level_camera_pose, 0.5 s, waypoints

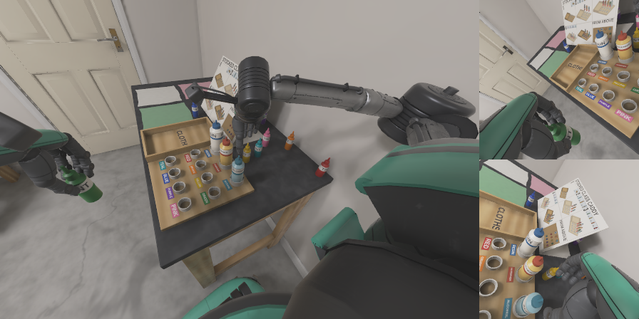R 21 291 361, 1 100 0, 6 0 100, 55, tips 15 12 125, 21 81 126, 4 82 126, -12 81 122, -28 84 109. L -285 259 182, 0 100 1, 15 1 -99, 24, tips 15 -26 125, 21 -64 126, 4 -65 125, -12 -59 122, -28 -61 109. Base. Head -35 40. Camera 487, 5 71 70, 100 -7 0
R505573340501600500506500600055t500500500i500500500m500500500r500500500l500500500 L429565296500600501515501401024t500500500i500500500m500500500r500500500l500500500 B500500500 E500500

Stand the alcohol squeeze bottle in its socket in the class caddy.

R511571359501600501451500587055 L458571310500600501513501401009t501495499i499503499m500502499
